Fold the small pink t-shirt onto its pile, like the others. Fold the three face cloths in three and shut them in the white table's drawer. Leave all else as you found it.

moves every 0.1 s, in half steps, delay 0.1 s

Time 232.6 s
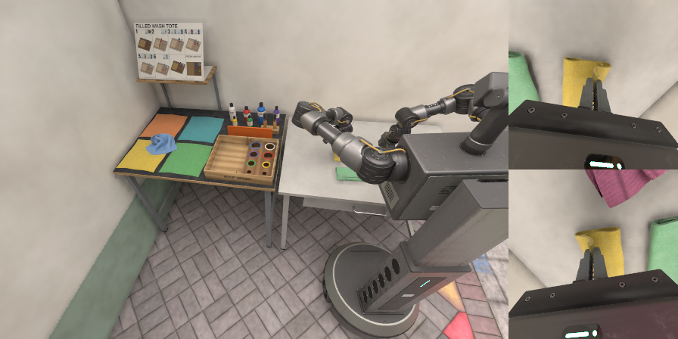C548 R665759505493594533485531406004e723663486 L611758513517594529512469594004e547666476

R498518485506500499500 L497520483506500499500
R498516489504500500500 L498514489
R499510494 L500508493
hold
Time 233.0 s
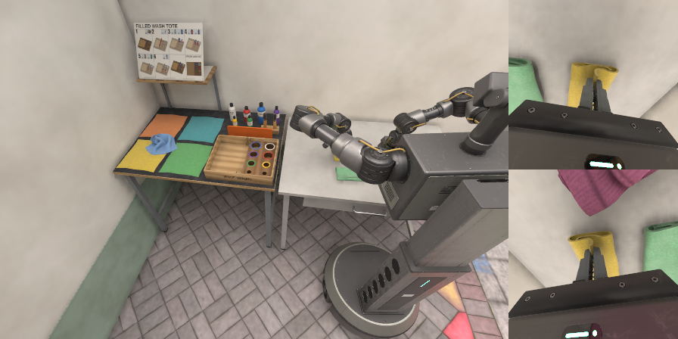C548 R665762503493593535485534407004e722666486 L611762510517593532511466593004e545669475

hold
hold
R502500499498500501510 L500500500498500501510
R501500497494500501512 L499500498494500501512
R500500496489500502500 L500500496489500502500e514488508
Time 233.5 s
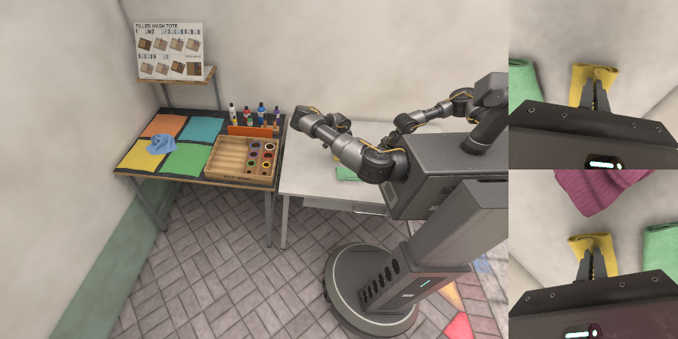C548 R665762502493594533485532406012e722666486 L611762510517594530512468594009e546668475

R498498492487500501516 L500498493487500501518
R499498491485498502500 L499498491485500502500
R498498489485498502512 L497498488485502502513
R500500488485500502500 L499498487486502504500
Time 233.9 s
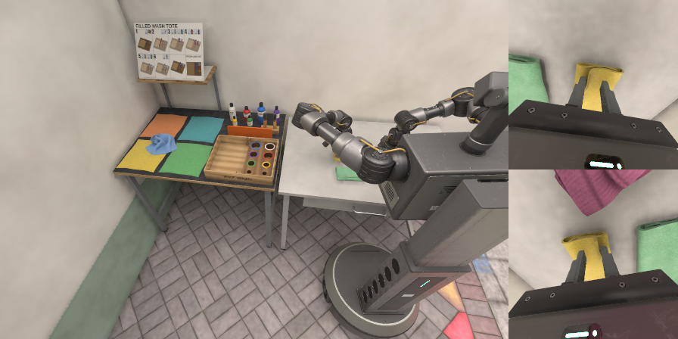C548 R664761501491597523485522404040e724665486 L610762508516597520512478597040e548666477

R499500487485500502506 L499498487486500504505
R498498485486498504500 L499498487485500502500
R498496485486498504500 L499498487485500502500
R498496485487500501500 L498498485487502501500
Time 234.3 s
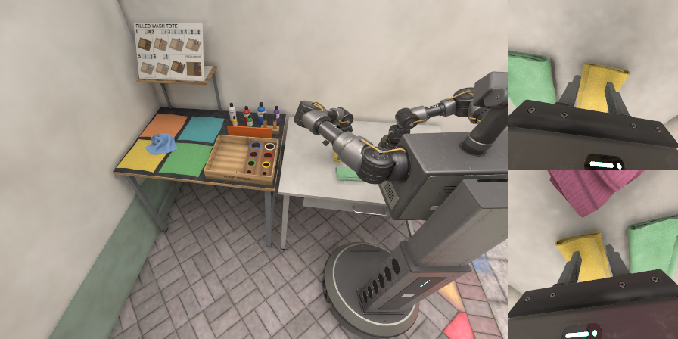C548 R664761498489599513485512402046e726666486 L610761505514599510513489598045e550665478

R498496485487500501500 L497496483488502503500
R498496485489500502500 L497494483488500503500
R498494485489500502500 L498494485489500502500
R499492487491500501500 L500492488491500501500
